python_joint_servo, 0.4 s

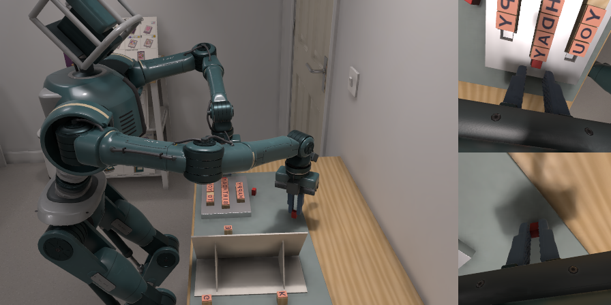R joints 89 23 -102 62 -85 79 -24, 587 -167 46, 0 0 -100, 88 -47 0, 13. L joints 99 21 -109 107 -87 73 -6, 393 40 59, 1 0 -100, -100 1 -1, 24. Torso joints 344. Base. Camera 373 -1108 751, 3 88 -48, 100 -5 -3
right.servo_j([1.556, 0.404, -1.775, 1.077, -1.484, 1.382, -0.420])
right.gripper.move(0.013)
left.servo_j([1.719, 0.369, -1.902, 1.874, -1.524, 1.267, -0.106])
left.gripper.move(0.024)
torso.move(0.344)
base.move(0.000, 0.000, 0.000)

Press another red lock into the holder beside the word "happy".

right.servo_j([1.639, 0.403, -1.760, 1.343, -1.471, 1.428, -0.322])
right.gripper.move(0.000)
left.servo_j([1.880, 0.622, -1.852, 2.006, -1.387, 1.380, -0.250])
left.gripper.move(0.062)
torso.move(0.342)
